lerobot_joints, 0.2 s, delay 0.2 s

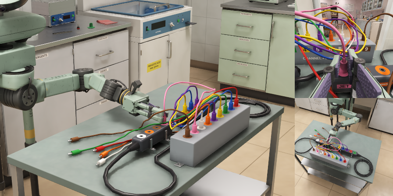R joints -95 85 82 131 151 37 -63, 783 169 944, 99 -5 -14, -5 -100 1, 14. Torso joints 528. Base. Camera 1684 -1161 1576, -55 76 -33, 81 59 1
{"j1.pos": -94.9, "j2.pos": 85.2, "j3.pos": 82.1, "j4.pos": 130.7, "j5.pos": 151.5, "j6.pos": 36.6, "j7.pos": -63.4, "grip.pos": 12, "t1.pos": 528.2, "forward.pos": 0.0, "left.pos": 0.0, "turn_left.pos": 0.0}

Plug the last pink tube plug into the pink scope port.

{"j1.pos": -94.9, "j2.pos": 85.6, "j3.pos": 82.1, "j4.pos": 130.6, "j5.pos": 151.8, "j6.pos": 36.4, "j7.pos": -64.0, "grip.pos": 21, "t1.pos": 530.0, "forward.pos": 0.0, "left.pos": 0.2, "turn_left.pos": 0.0}
